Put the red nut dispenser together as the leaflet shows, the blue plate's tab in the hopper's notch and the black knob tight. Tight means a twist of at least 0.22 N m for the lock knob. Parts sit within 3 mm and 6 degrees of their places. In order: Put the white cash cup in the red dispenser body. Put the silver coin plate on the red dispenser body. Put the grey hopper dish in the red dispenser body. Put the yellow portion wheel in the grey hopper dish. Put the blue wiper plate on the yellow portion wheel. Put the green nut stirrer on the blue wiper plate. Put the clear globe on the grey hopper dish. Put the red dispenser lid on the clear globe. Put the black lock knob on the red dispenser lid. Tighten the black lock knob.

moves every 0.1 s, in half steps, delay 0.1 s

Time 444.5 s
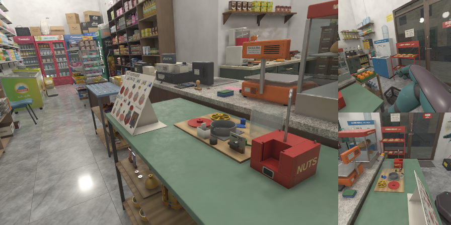C518 R455504280570558541568464436096t515488623i521606624m504606625r487607622l472604602e367426328

hold
B504500502
B514501509
B528503517
B542504526
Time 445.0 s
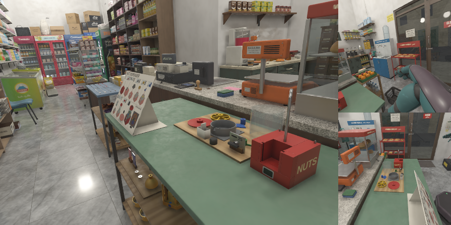C518 R458504282569558543569464437096t515488623i521606624m504606625r487607622l472604602e369426329

B553505532
B561506537
B564507539
B564507539
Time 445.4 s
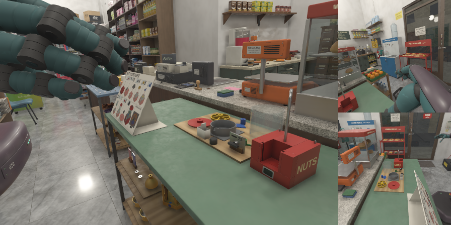C518 R483504301565558549575464444096t515488623i521606624m504606625r487607622l472604602e386426338

B560507537
B553506533
B542505526
B530503518
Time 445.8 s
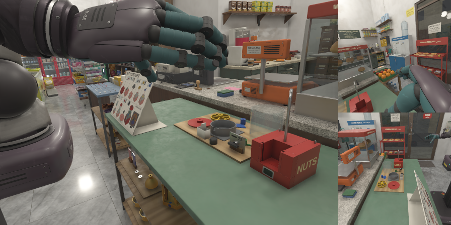C518 R506504324559559555580464452096t515488623i521606624m504606625r487607622l472604602e407426351

B516501510
hold
hold
hold
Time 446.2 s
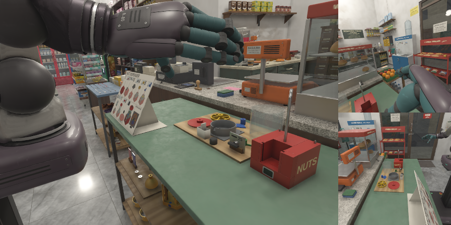C518 R511504329558558557581464454096t515488623i521606624m504606625r487607622l472604602e414426356

hold
hold
hold
hold
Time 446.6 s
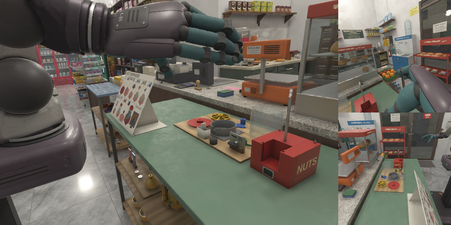C518 R511504329558558557581464454096t515488623i521606624m504606625r487607622l472604602e413426355

hold
Rm500498500
Ri498500500m500481499r500489501l500498501
Ri496500500m500456485r500458494l502476507
Ri495500500m502444462r502436467l506446496
Ri496500500m502457456r503447447l507438468
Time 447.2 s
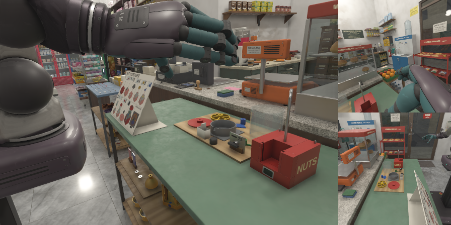C518 R511504329558558557581464454093t515488623i519606624m504586623r487592623l472599605e414426355

Rm502480467r502475452l504460454
Rl502487464
Rm500498493
Rm500500495r500500498
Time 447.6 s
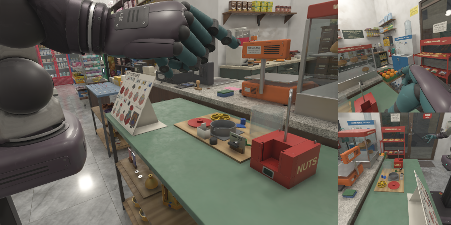C518 R511504329558558557581464454072t515488623i515605624m506543579r490540569l478539566e414426355

Rl501500498
R503502500502500501500
R504504501502502504500l500500498
R507506504503504505500l500500498
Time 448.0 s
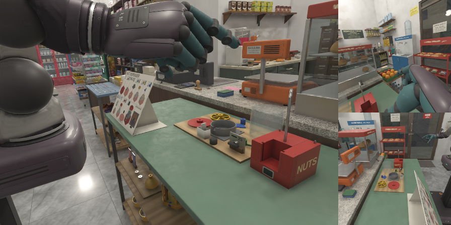C518 R511504329558558557581464454072t515488623i515605624m506543574r490540567l479539562e414426355

R512510505504506508500
R515514507504508511500l500500498
R518516507506510515500
R520520511507512516500
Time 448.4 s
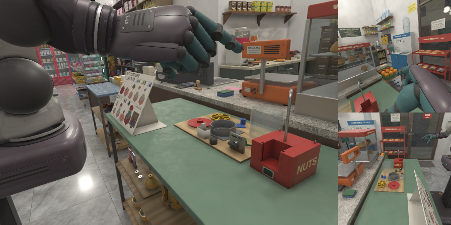C518 R513505330557559556581468451072t515488623i515605624m506543574r490540567l478539560e413426355

R521522512509514518500
R523524513509518520500
R523526516509520523500
R523528519511522525500
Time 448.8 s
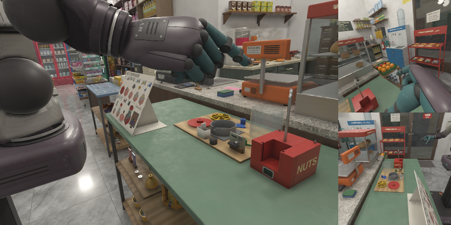C518 R516509332555562555580479444072t515488623i515605624m506543574r490540567l478539559e412426355

R520528519511526525500
R519530521510528526500e492502506
R515530523508532525500e491502508
R509530523507534526500e492502506
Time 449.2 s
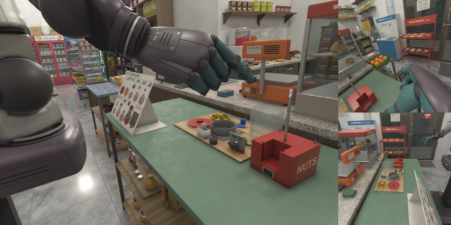C518 R519514335554567552574493433072t515488623i515605624m506543574r490540567l478539559e411426355

R504528527505538525500
R498526527504540524500
R490522528502544523500
R483518527500546518500
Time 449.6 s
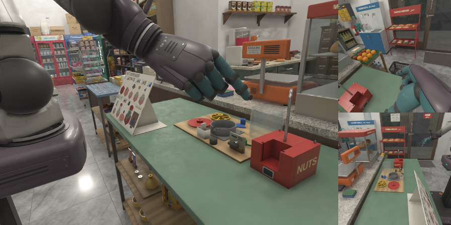C518 R521519339553573543558506419072t515488623i515605624m506543574r490540567l478539559e409427356

R474516528496548517500
R466512532490546515500
R460510539480536515500e500500500
R462508552467518514500e513498497
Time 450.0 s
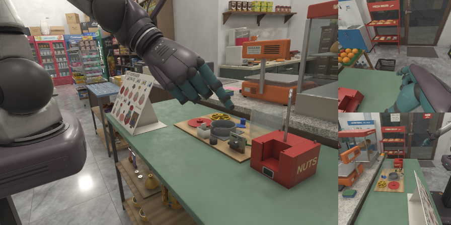C518 R517522343555578528535509407072t515488623i515605624m506543574r490540567l478539559e407427355

R471504567453498513500e528496495
R482500581444478511500e543494489
R489492592442464507500e550494487
R490488600446460502500e554494485
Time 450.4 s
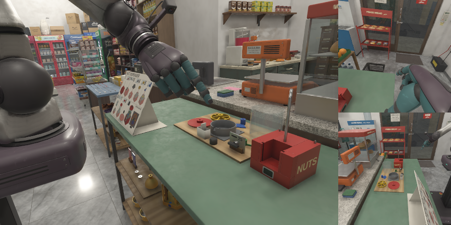C518 R512523352551586507530490405072t515488623i515605624m506543574r490540567l478539559e410426355

R480488606453460497500
R467492605463464495500
R454498602472468493500
R441498596482470490500e568500478
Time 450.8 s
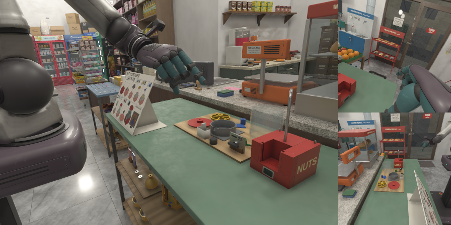C518 R509521368550586493549465420072t515488623i515605624m506543574r490540567l478539559e419426352

R435494591489470488500e570504478
R433488584495470488500e574506473
R434484586503470487500e588512469
R443486585513470490500e606520466
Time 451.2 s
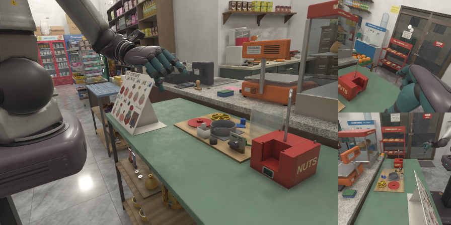C518 R499520384556582494559455433072t515488623i515605624m506543574r490540567l478539559e430426349

R455490580524472496500e617530465
R467496571529476503500e619536466
R473496564532480506500e615542468
R476496558533482507500e608548473
